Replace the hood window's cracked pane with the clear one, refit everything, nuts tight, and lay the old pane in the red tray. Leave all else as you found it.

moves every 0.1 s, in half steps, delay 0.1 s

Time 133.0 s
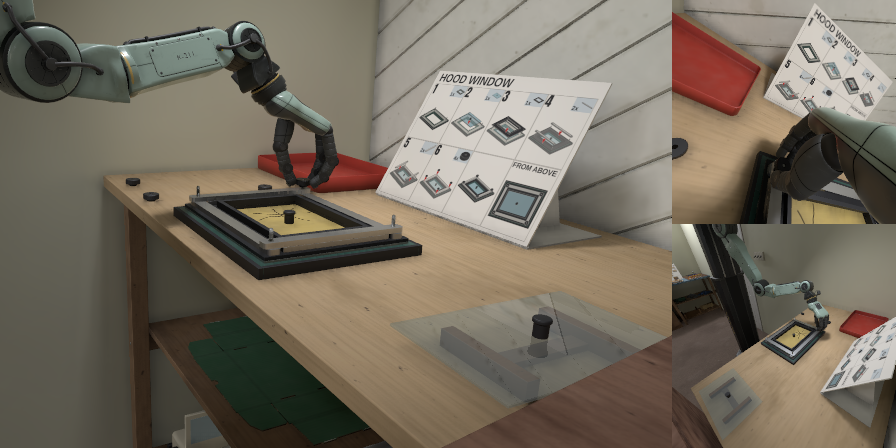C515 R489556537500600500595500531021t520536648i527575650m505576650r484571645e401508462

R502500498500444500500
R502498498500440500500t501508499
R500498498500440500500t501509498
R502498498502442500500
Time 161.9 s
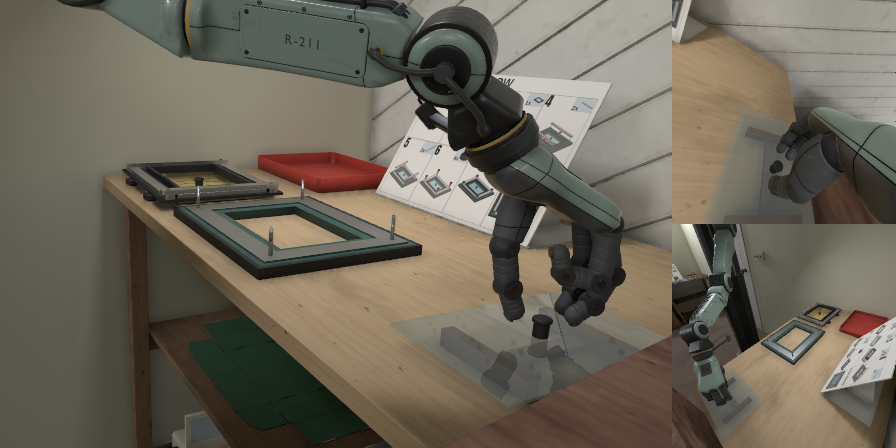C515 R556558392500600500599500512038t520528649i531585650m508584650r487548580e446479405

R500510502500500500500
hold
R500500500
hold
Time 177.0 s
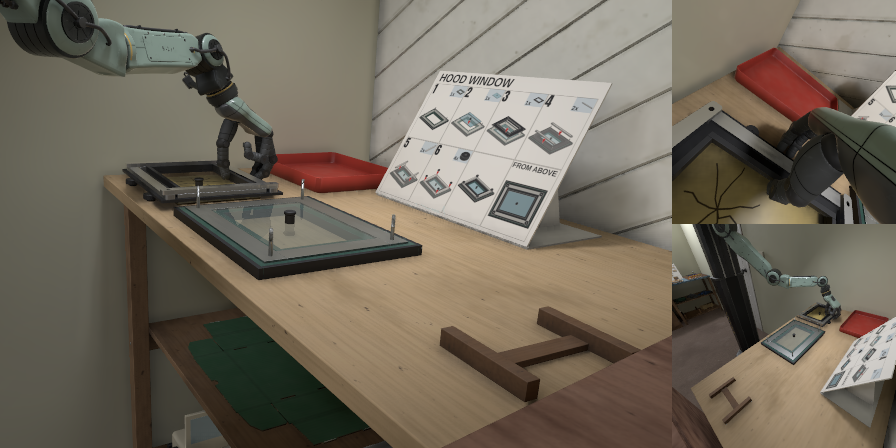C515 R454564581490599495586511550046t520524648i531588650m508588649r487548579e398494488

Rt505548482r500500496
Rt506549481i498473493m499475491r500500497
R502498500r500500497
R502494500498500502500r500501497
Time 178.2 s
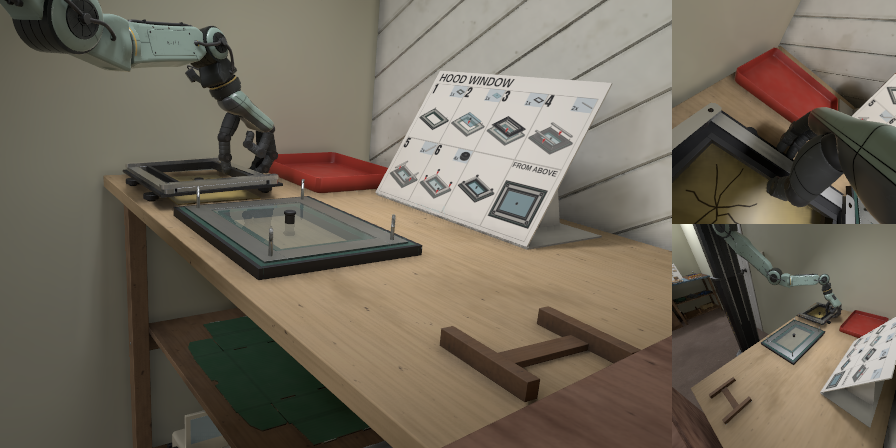C515 R454561581487599492585515550044t520523649i531587650m508586649r487550568e399492490

hold
R500492498
R500490498497500508500
R500486498
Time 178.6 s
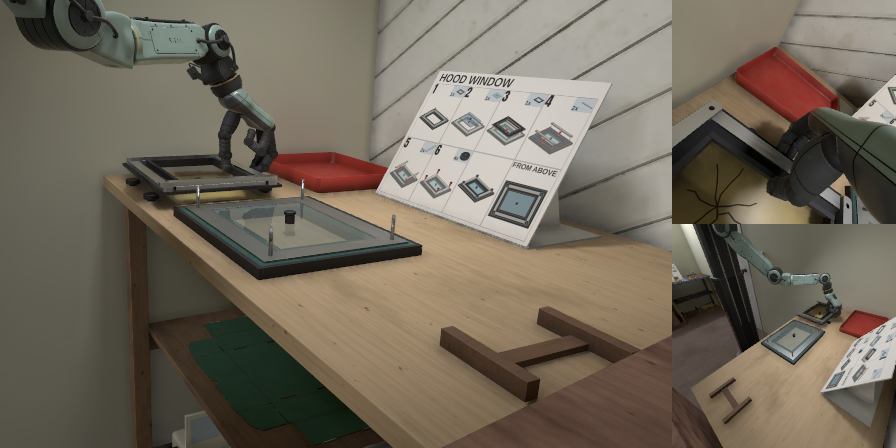C515 R454560581486599492585517550044t520523649i531587650m508586649r487552567e399491490

R500478498
R500462498497500508500
R500450498
R500446498
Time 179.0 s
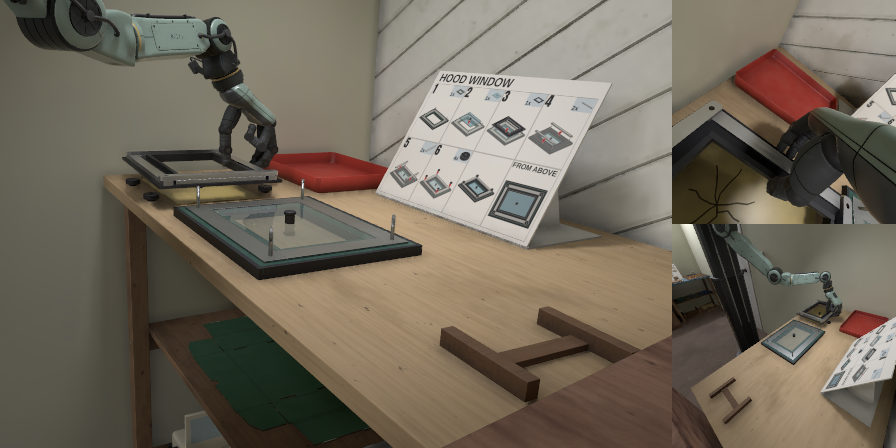C515 R454556581484598492585518550044t520523649i531587650m508586649r487552567e400491490

R503452494495500506500
R512466483
R521480470
R531492453
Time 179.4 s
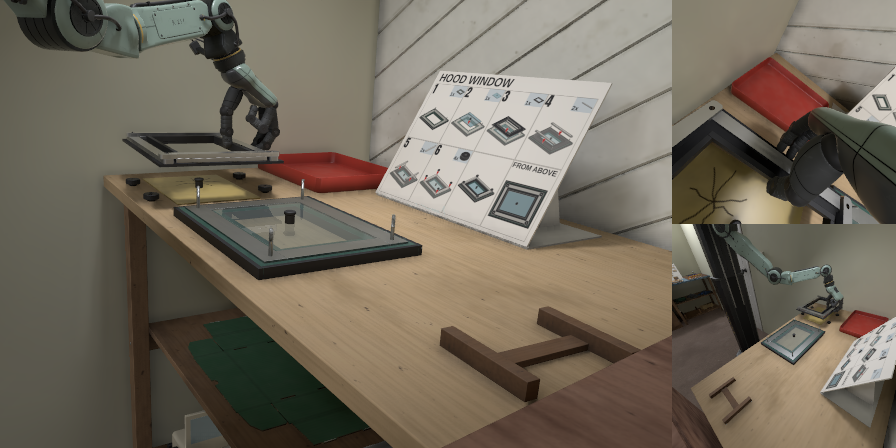C515 R455547580484598491585518550044t521523649i531587650m508586649r487552567e401491490

R540494442
R545494434497498506500
R550494429
R550494427
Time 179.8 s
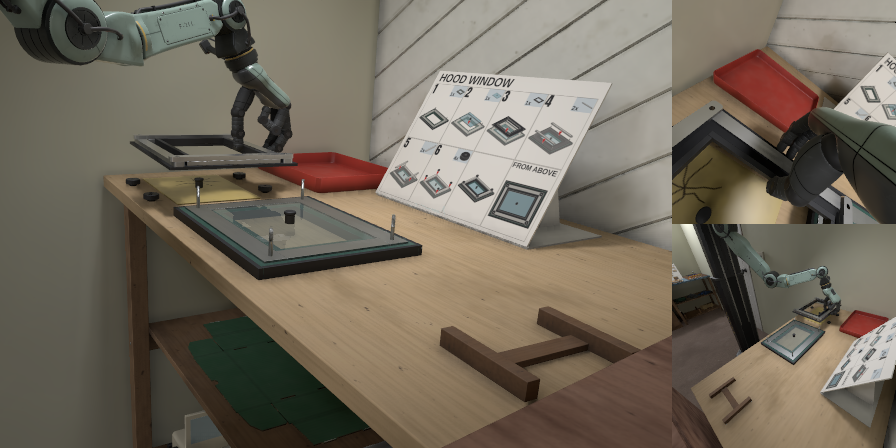C515 R463547568484598491584518550044t521523649i531587650m508586649r487552567e403496482

R550494429
R550494429
R550494429t503551479m499478492
R550494429495498506500
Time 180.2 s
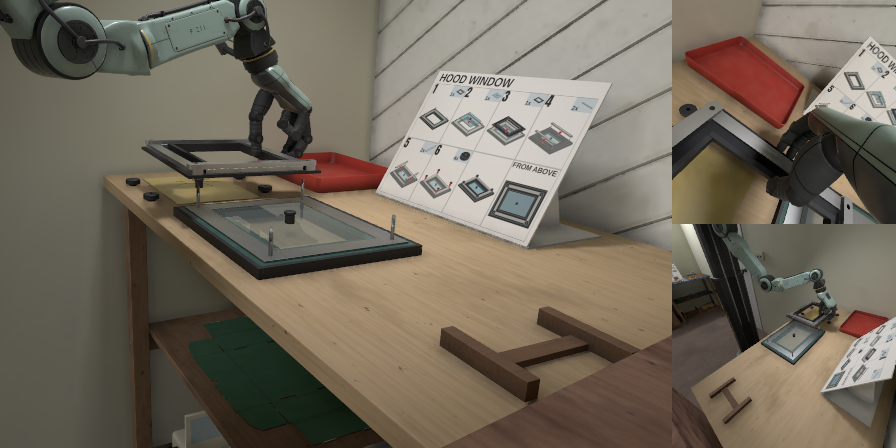C515 R476547549484598491584518551044t521523649i531587650m508586649r487552567e407501470

R550494429
R550494429
R550494429
R550494429
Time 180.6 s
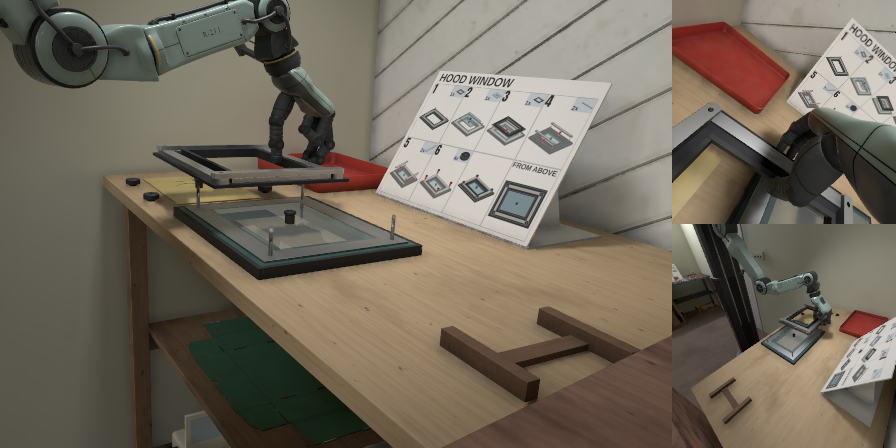C515 R487547534483598491584519551044t519523649i531586650m508587649r487552567e410503463

R550494429
R550494429498498504500
R547494430
R545494436
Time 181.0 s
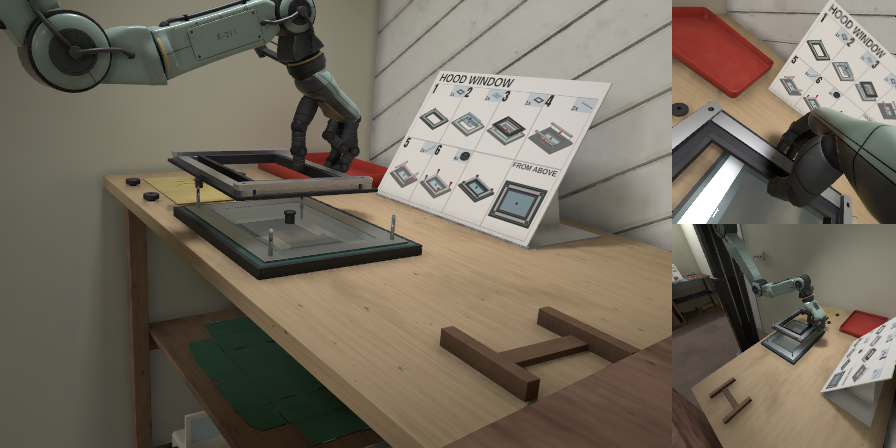C515 R497547520484598491583519552044t519523649i531587650m507587649r487552567e414503458

R540492444495500506500
R529494457
R519498470
R510502483496500504500
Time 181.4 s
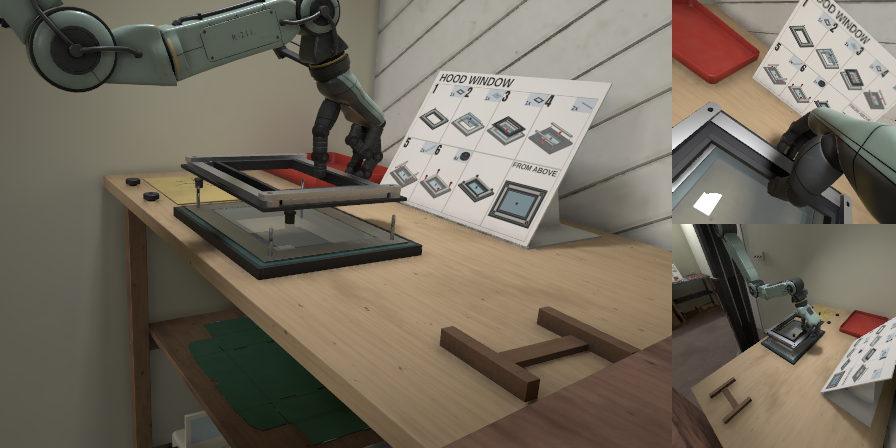C515 R506547506483598491583519552044t519523649i531586650m508587649r487552567e418503453

R503504494
R498502500
hold
R500494500
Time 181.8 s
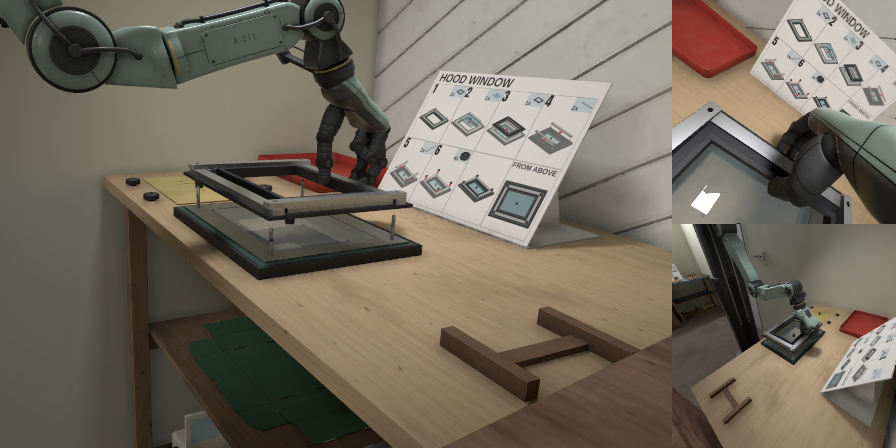C515 R507549505484598491583519552044t519523649i531586650m507587649r487552567e418503452

hold
hold
R498498500
R498504500498502504500
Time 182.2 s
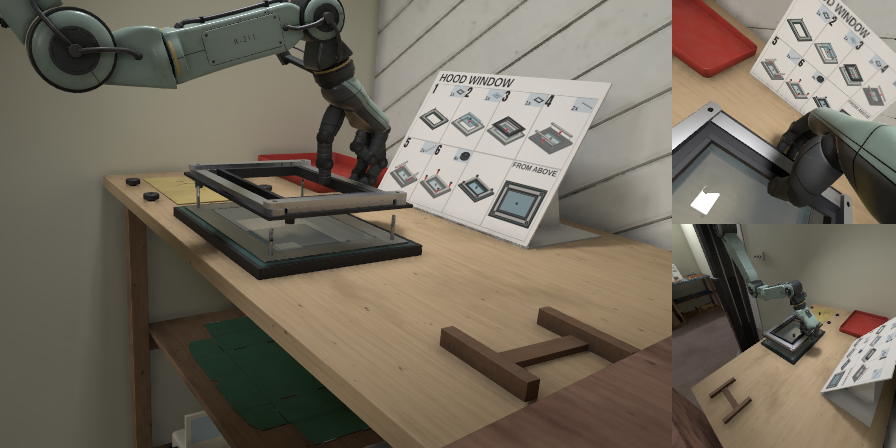C515 R507549505484598491583519552044t519523649i531586650m508587649r487552567e418503452

R498506500
R498504500496502504500
R500502502
R502500502498500504500t506552479i497475493
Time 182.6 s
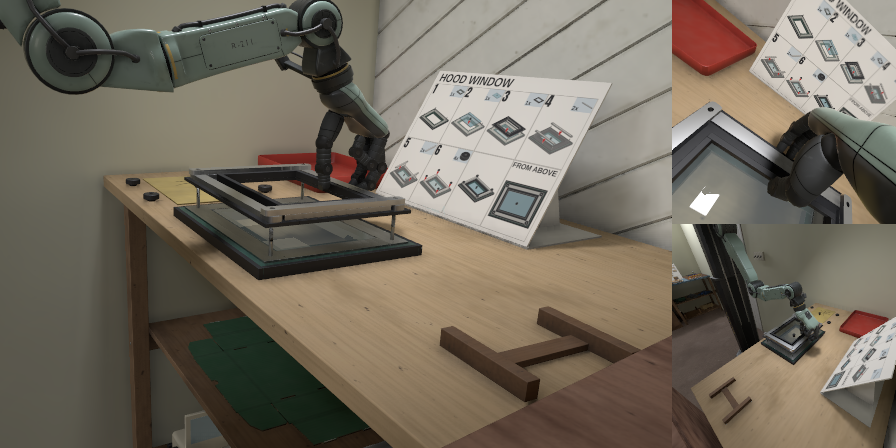C515 R507551505484598491584518551044t519523649i531586650m508587649r487552567e417503452

R498498502
R494498499
R496498496
R499498494
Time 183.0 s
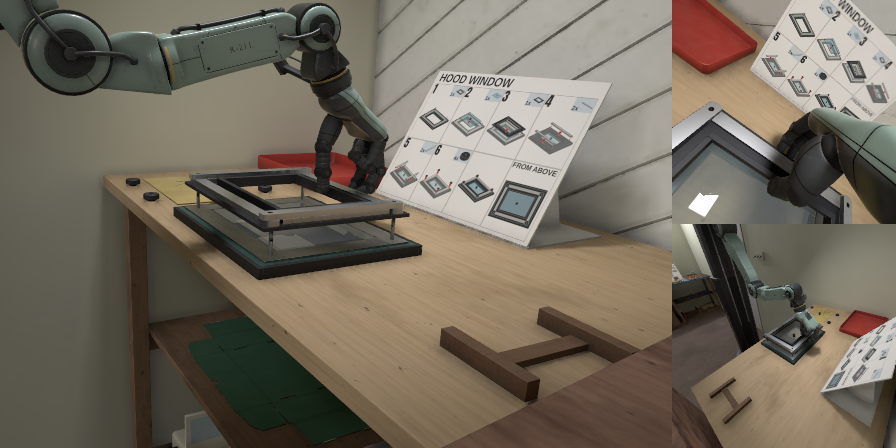C515 R506553505485598491584518551044t519523649i530587650m507587649r487552567e416504452

R502500496
R504498500
R502498504
R497500506
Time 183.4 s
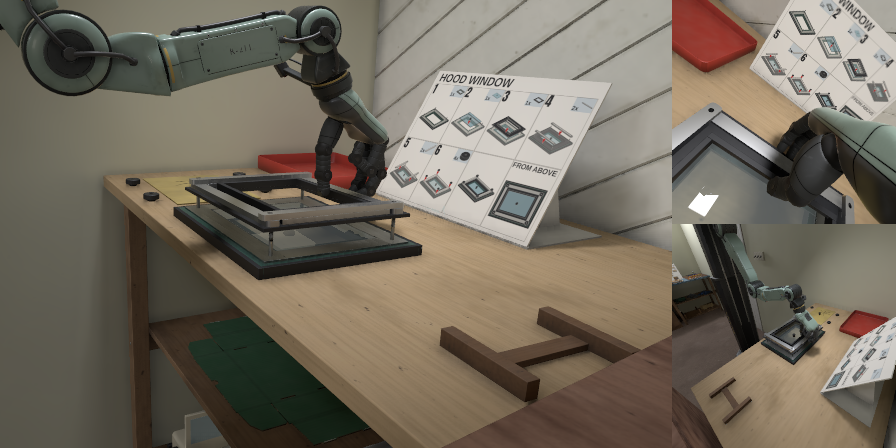C515 R507554505485598491584518551044t520523649i530586650m507586649r487552567e417504452

R498502502
R498504498
R498502498
R498496498
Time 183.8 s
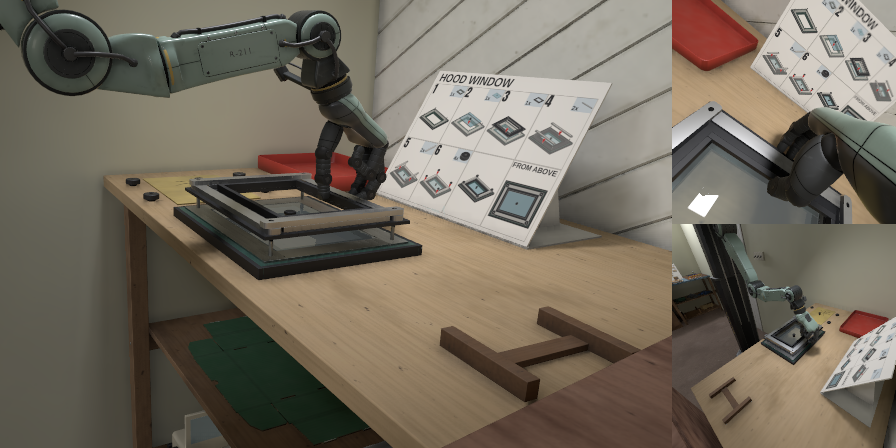C515 R507556505485598491584518551044t519523649i530586650m507586649r487552567e416504452

hold
hold
hold
hold
hold
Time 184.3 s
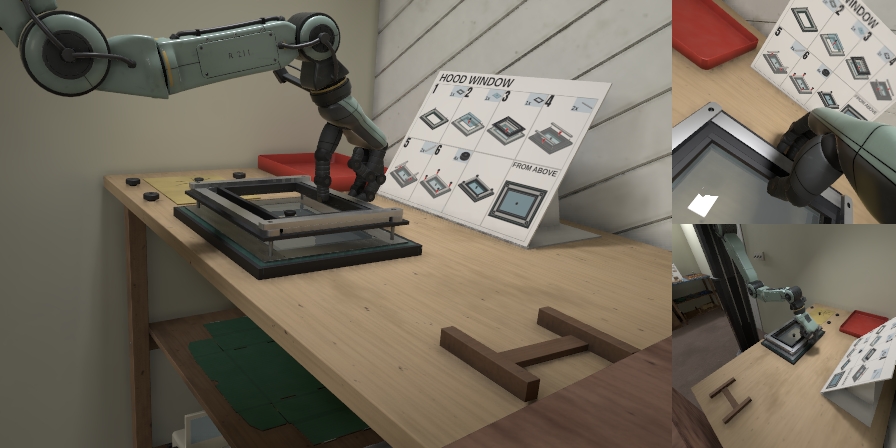C515 R507556505485598491584518551044t519523649i530586650m507586649r487552567e416504452

R498492500
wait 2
Rm500479493
hold
R500494500
R502498502
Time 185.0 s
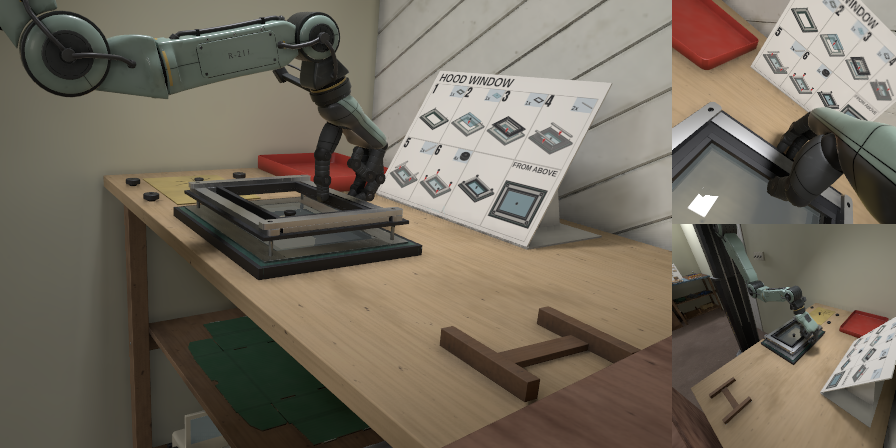C515 R507556505485598491584518551044t519523649i530586650m508587649r487552567e416504452

hold
R498496502
R494494501
R492494499
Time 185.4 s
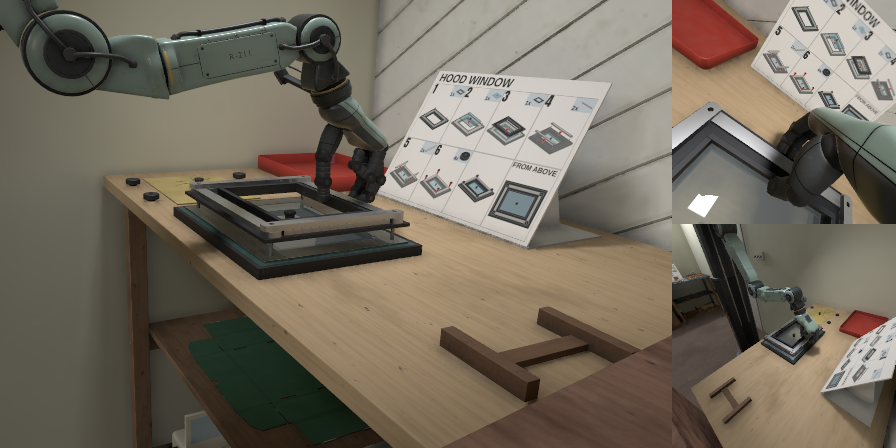C515 R507556506485598491584518551044t519523649i531586650m508587649r487552567e416504452

R494494497
R496494496
R501496494
R503496494
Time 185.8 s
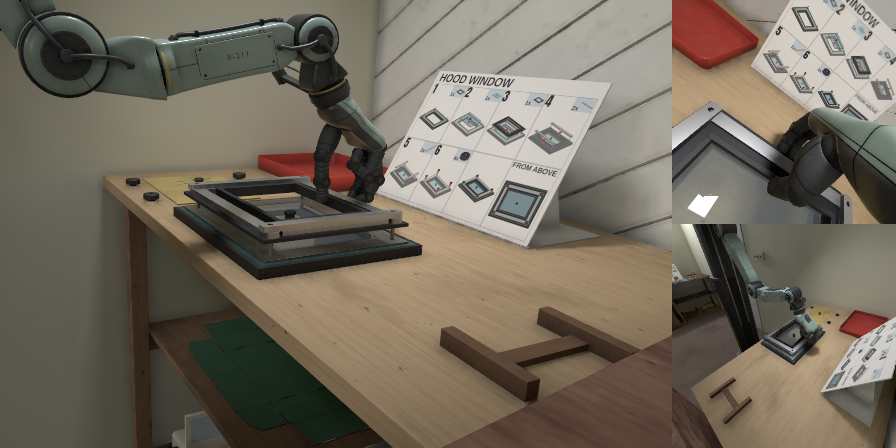C515 R506557505485598491584517551044t519524649i531587650m508587649r487552567e416504451

R504494498
R504494504
R499494506
R496494504
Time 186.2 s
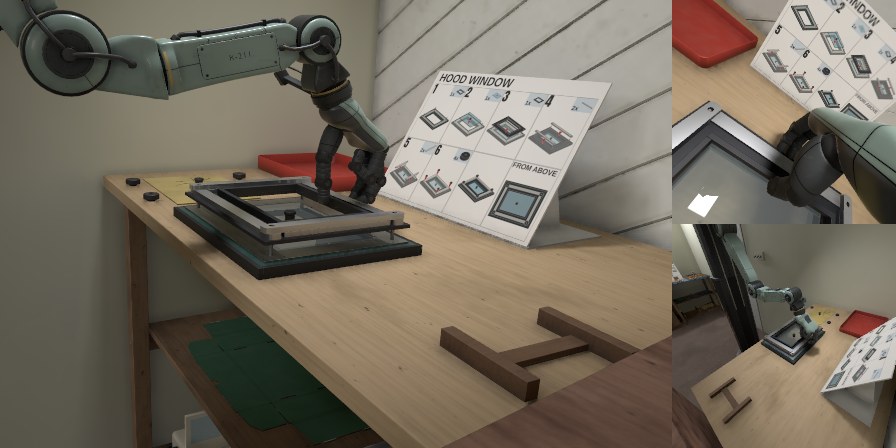C515 R507557505485598491584518551044t519523649i531587650m508587649r487552567e416504452

R496494502
R494496497
R494498495
R498498496
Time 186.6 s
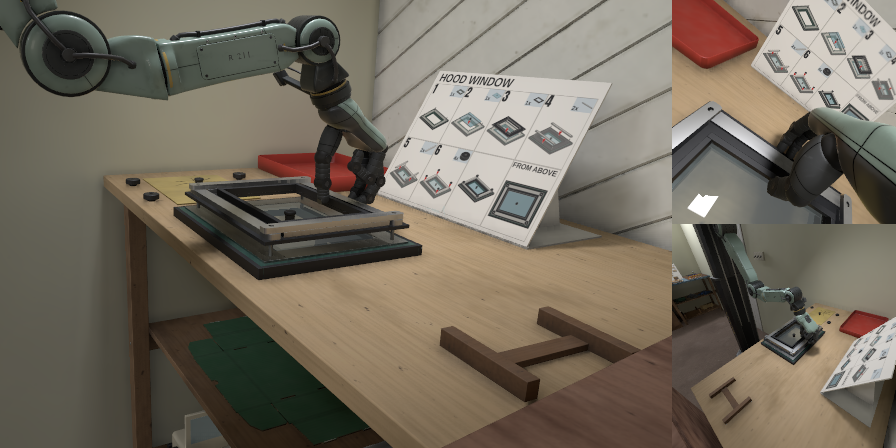C515 R507557505485598491584518551044t519523649i531587650m508587649r487552567e416504452

R502500498
R502502500
R502502500
R500498500
